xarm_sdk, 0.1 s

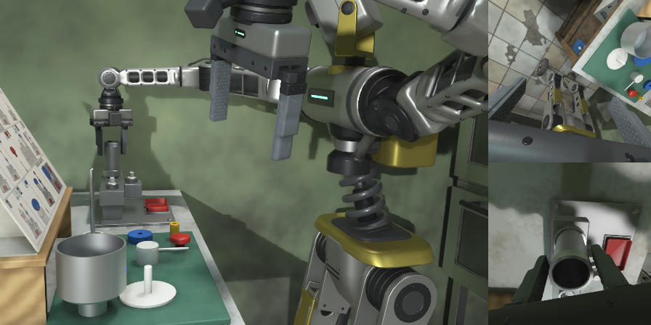R 504 -532 170, 0 0 -100, -97 -25 0, 56. L 380 375 351, 0 -25 -97, 34 -91 24, 110. Base. Camera 544 894 416, -29 -94 -19, -96 29 4
right.set_servo_cartesian([503.8, -532.4, 169.8, -179.9, 0.1, -75.8])
right.set_gripper_position(435)
left.set_servo_cartesian([380.2, 375.0, 350.7, 166.2, 5.2, 19.4])
left.set_gripper_position(850)
base.move(0.0, 0.0, 0.0)

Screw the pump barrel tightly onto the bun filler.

right.set_servo_cartesian([503.8, -532.4, 169.7, -179.9, 0.1, -50.3])
left.set_servo_cartesian([380.1, 374.6, 351.0, 166.2, 5.2, 19.4])
